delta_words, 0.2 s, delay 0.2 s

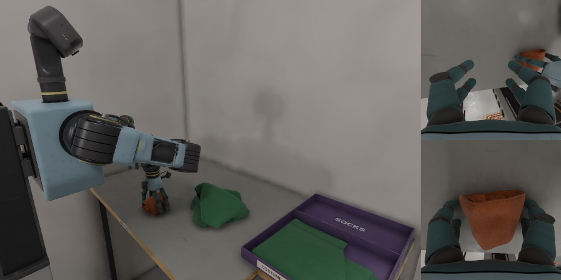R -256 555 946, 0 100 0, 72 0 -69, 112, tips 19 -66 131, 19 66 131, -19 66 131, -19 -66 131. L -375 438 1113, 19 96 -18, 69 -26 -67, 56, tips 18 36 131, 19 -36 131, -19 -36 131, -19 36 131. Base. Camera 574, -1 27 96, 100 3 0

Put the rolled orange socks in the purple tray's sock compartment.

R left 1 down 8 close 1t500500500i500500500m500500500r500500500 L right 0 open 1t500500500i500500500m500500500
